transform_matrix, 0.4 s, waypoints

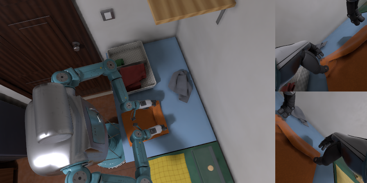R 487 -108 867, 33 0 -94, 94 0 33, 40, tips 15 19 124, 21 74 125, 4 74 125. L 488 72 866, 34 1 -94, -94 0 -34, 40, tips 15 -20 124, 22 -75 125, 4 -74 125. Base. Camera 367 -256 2044, 5 37 -93, 95 -32 -7
right matrix: 0.005 0.944 0.330 0.487 1.000 -0.004 -0.002 -0.108 0.000 0.330 -0.944 0.867; gripper: 0.040; thumb: 0.015 0.019 0.124; index: 0.021 0.074 0.125; middle: 0.004 0.074 0.125
left matrix: 0.006 -0.942 0.336 0.488 -1.000 -0.002 0.013 0.072 -0.012 -0.336 -0.942 0.866; gripper: 0.040; thumb: 0.015 -0.020 0.124; index: 0.022 -0.075 0.125; middle: 0.004 -0.074 0.125
base: 0.000 0.000 0.000

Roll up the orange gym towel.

right matrix: 0.002 0.986 -0.168 0.520 1.000 -0.002 -0.005 -0.107 -0.006 -0.168 -0.986 0.872
left matrix: -0.001 -0.987 -0.162 0.524 -1.000 -0.001 0.011 0.072 -0.011 0.162 -0.987 0.871; index: 0.021 -0.075 0.125
